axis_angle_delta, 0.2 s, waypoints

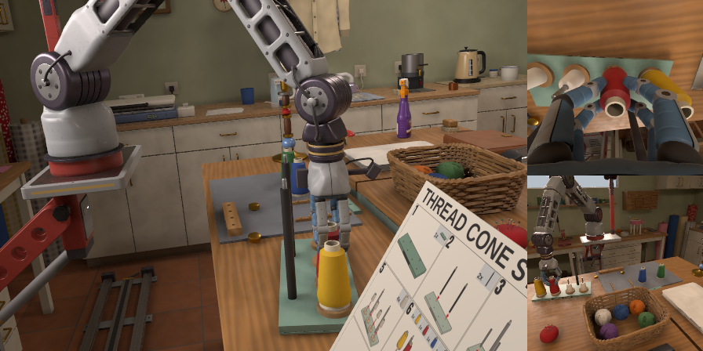R 692 -358 104, 0 -1 -100, -11 -99 1, 22, tips 18 -19 146, 18 19 147, -18 20 146, -18 -20 146. Base. Camera 500 -1141 458, 10 96 -27, 99 -13 -8

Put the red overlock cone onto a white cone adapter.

position: -0.1 0.3 0.1; rotation: 0.28 0.95 0.10 0.1; gripper: 0.8; thumb: 0.0 1.2 -0.5; index: 0.1 -1.8 -0.7; middle: 0.1 -1.5 -0.6; ring: 0.1 1.7 -0.7
base: 0.0 0.0 0.0
